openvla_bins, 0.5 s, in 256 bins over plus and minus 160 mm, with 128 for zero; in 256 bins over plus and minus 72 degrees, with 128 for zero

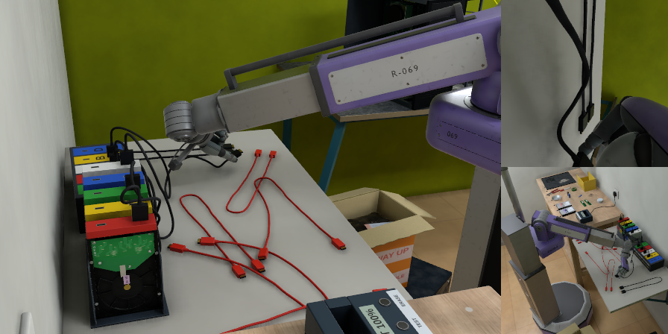R -48 -26 1365, 71 47 52, -38 -37 85, 0, tips 15 35 122, 15 68 123, 7 32 69, -8 29 63, -17 31 56. Base. Camera 604, 2 -90 -43

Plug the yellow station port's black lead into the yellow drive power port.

128 147 137 128 128 128 0 128 128 128 128 128 128 128 128 128 128 128 128 128 128 128 128 128 128
